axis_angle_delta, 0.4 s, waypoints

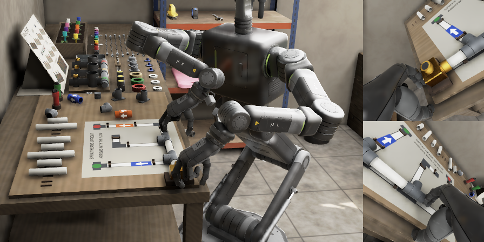R 392 11 895, -10 -13 -99, 75 -66 1, 58, tips 14 11 124, 18 83 125, 6 83 126, -10 40 66, -22 39 59. L 604 262 887, 1 1 -100, -80 60 0, 45, tips 15 -17 124, 21 -77 125, 7 -76 125, -10 -40 66, -21 -39 60. Base. Camera 1533 1039 1571, -69 -61 -38, -67 74 2

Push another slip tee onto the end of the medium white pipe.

right position: 0.6 1.0 -0.1; rotation: 0.38 0.09 0.92 2.2; gripper: 5.6; thumb: 0.0 0.0 0.0; index: 1.2 -0.3 0.0; middle: 0.0 -0.1 0.0; ring: 0.0 0.0 0.0; little: 0.0 0.0 0.0
left position: -0.3 -0.7 0.0; rotation: -0.30 0.19 -0.94 1.6; gripper: 4.3; thumb: 0.0 -0.1 0.0; index: 0.6 0.3 0.0; ring: 0.0 0.0 0.0; little: 0.1 0.1 0.0
base: 0.0 0.0 0.0
